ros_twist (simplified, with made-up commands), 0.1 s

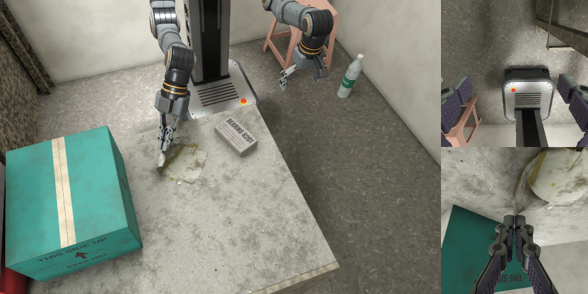R 696 -373 849, 45 -40 -80, 66 75 0, 2. L 597 96 828, 0 0 -100, 0 -100 0, 106. Camera 1212 -388 1590, -52 18 -84, 32 95 1

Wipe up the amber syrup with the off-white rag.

right_twist: {linear: {x: 0.000, y: 0.000, z: 0.000}, angular: {x: 0.00, y: 0.00, z: 0.00}}
right_gripper: {position: 0.000}
left_twist: {linear: {x: 0.000, y: 0.000, z: 0.000}, angular: {x: 0.00, y: 0.00, z: 0.00}}
left_gripper: {position: 0.106}
